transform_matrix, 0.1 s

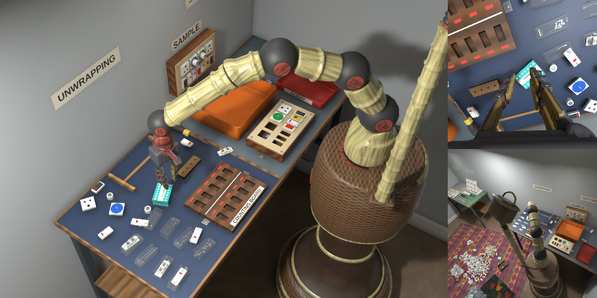R 689 239 115, -1 0 -100, 60 80 -1, 33. Base. Camera 248 1228 1474, 16 -64 -75, -97 -24 0
matrix: -0.799 0.601 -0.010 0.689 0.601 0.800 0.001 0.239 0.008 -0.005 -1.000 0.115; gripper: 0.033
base: 0.000 0.000 0.000

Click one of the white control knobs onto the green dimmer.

matrix: -0.884 0.468 -0.005 0.732 0.468 0.884 0.009 0.290 0.009 0.005 -1.000 0.110
